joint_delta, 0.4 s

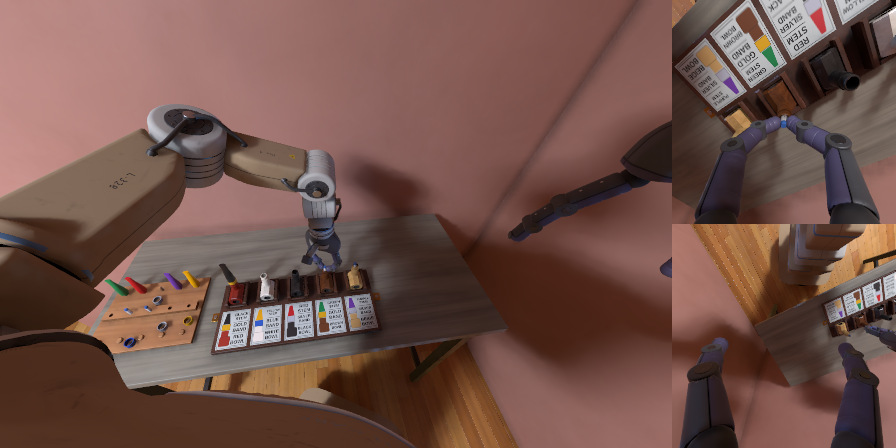R joints 152 17 -121 100 -73 55 75, 344 -194 448, 0 0 -100, 0 100 0, 126, tips 0 -74 146, 0 74 147. L joints 93 16 -116 83 -65 6 65, 424 183 110, 0 -1 -100, 4 100 -1, 3, tips 0 10 145, 0 -10 146. Torso joints 637. Base. Head 20 45. Camera 93 28 649, 66 24 -71, 34 -94 0

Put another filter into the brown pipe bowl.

Ri500500500 L500501501500499501504503t500502500i500498500 B500500500
